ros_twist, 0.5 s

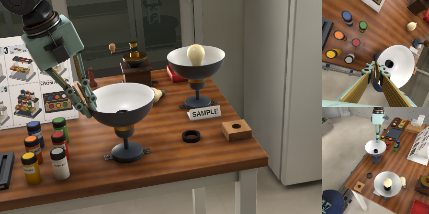R 680 -466 178, -29 -7 -95, -92 -25 30, 5. Camera 651 625 703, -13 -88 -45, -98 18 -7

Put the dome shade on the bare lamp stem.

twist: {linear: {x: 0.000, y: 0.000, z: -0.007}, angular: {x: 0.00, y: -0.01, z: 0.00}}
gripper: {position: 0.029}
